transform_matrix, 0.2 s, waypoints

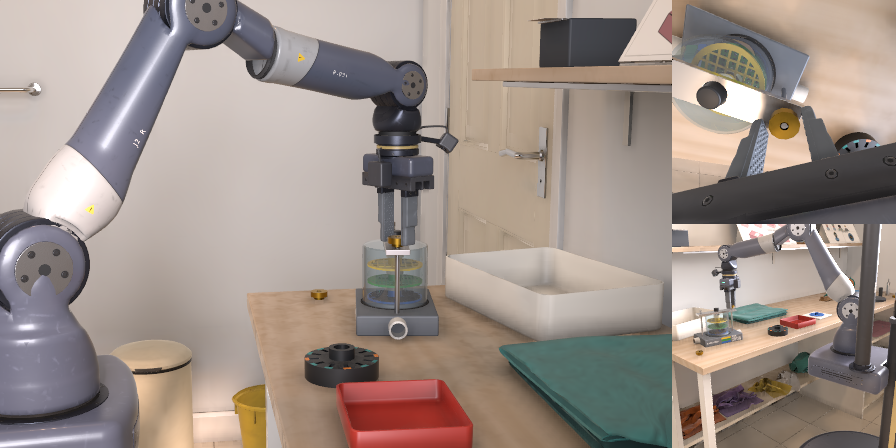R 570 173 152, 1 0 -100, 40 -92 1, 37. Camera 162 -1097 391, 24 96 -16, 97 -24 0
matrix: 0.918 0.397 0.009 0.570 0.398 -0.918 -0.004 0.173 0.006 0.007 -1.000 0.152; gripper: 0.037

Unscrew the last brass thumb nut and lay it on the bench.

matrix: 0.993 -0.115 0.009 0.571 -0.115 -0.993 -0.001 0.173 0.009 0.000 -1.000 0.152
